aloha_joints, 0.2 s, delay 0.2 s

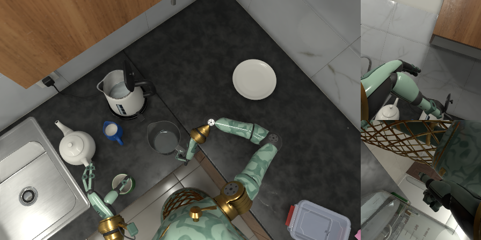R joints 38 75 129 115 -37 -61 -162, 316 -118 152, 49 76 -41, -85 52 -6, 0, tips 55 81 66, 19 38 53, 4 39 47. L joints 170 50 67 143 65 60 -19, 346 54 456, 57 -75 -32, -82 -51 -26, 81, tips 13 10 103, 18 -89 104, 3 -89 105. Torso joints 725. Camera 203 -71 1191, 19 -14 -97, -61 -79 0
[2.975, 0.880, 1.170, 2.497, 1.135, 1.043, -0.328, 1.00, 0.013, 0.010, 0.103, 0.018, -0.089, 0.104, 0.003, -0.089, 0.105, 0.672, 1.310, 2.244, 2.004, -0.651, -1.066, -2.832, 0.00, 0.055, 0.081, 0.066, 0.019, 0.038, 0.053, 0.004, 0.039, 0.047, 0.725]

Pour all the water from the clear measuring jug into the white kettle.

[2.975, 0.882, 1.169, 2.499, 1.134, 1.043, -0.327, 1.00, 0.013, 0.010, 0.103, 0.018, -0.089, 0.104, 0.003, -0.089, 0.105, 0.957, 1.151, 2.130, 2.062, -0.805, -0.841, -2.377, 0.00, 0.054, 0.080, 0.067, 0.019, 0.040, 0.048, 0.004, 0.042, 0.044, 0.725]
